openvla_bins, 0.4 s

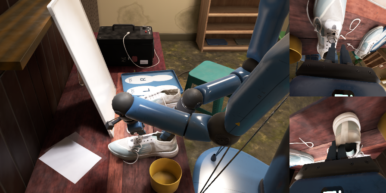R 81 163 1068, -43 70 58, -13 58 -80, 8. L -14 130 1012, 25 48 84, -15 -84 52, 19. Base. Camera 825, 1 -80 -60

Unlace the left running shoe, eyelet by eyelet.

128 128 128 128 128 128 0 149 141 116 128 128 128 52 128 128 128
